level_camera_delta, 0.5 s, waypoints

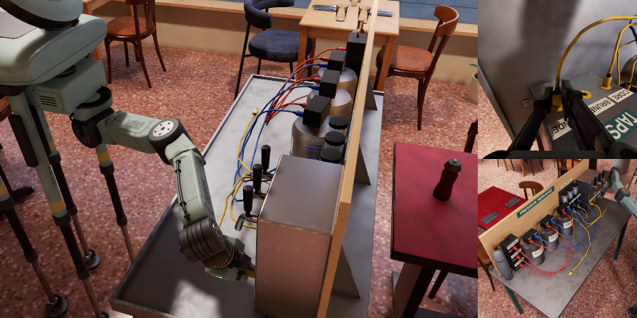R 7 815 611, 32 87 37, 28 -46 84, 15. Base. Camera 922, 0 62 79, 100 0 0

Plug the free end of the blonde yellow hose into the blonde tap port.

R518500498499500496485 B500500500
